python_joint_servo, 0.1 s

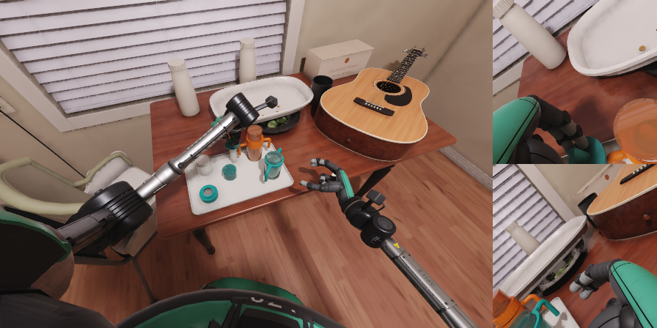R joints -1 37 -28 102 -53 3 164, 481 -96 839, 32 91 -24, 94 -34 0, 73, tips 15 3 125, 24 90 126, 6 91 125, -10 40 66, -21 39 60. L joints 38 18 -39 91 -2 -99 75, 555 168 853, 0 0 -100, -71 -70 0, 17, tips 15 -29 124, 24 -61 126, 6 -61 126, -10 -40 66, -21 -40 59. Torso joints 284. Base. Head 12 48. Camera 113 16 1330, 59 14 -80, 21 -98 -2
right.servo_j([-0.014, 0.650, -0.487, 1.776, -0.920, 0.047, 2.856])
right.gripper.move(0.073)
right.move_thumb(0.015, 0.003, 0.125)
right.move_index(0.024, 0.090, 0.126)
right.move_middle(0.006, 0.091, 0.125)
right.move_ring(-0.010, 0.040, 0.066)
right.move_little(-0.021, 0.039, 0.060)
left.servo_j([0.666, 0.316, -0.677, 1.590, -0.041, -1.731, 1.304])
left.gripper.move(0.017)
left.move_thumb(0.015, -0.029, 0.124)
left.move_index(0.024, -0.061, 0.126)
left.move_middle(0.006, -0.061, 0.126)
left.move_ring(-0.010, -0.040, 0.066)
left.move_little(-0.021, -0.040, 0.059)
torso.move(0.284)
base.move(0.000, 0.000, 0.000)
head.move(0.209, 0.837)

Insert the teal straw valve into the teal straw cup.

right.move_middle(0.007, 0.091, 0.125)
left.gripper.move(0.007)
left.move_thumb(0.015, -0.034, 0.124)
left.move_index(0.024, -0.055, 0.126)
left.move_middle(0.006, -0.055, 0.126)
left.move_little(-0.021, -0.040, 0.060)
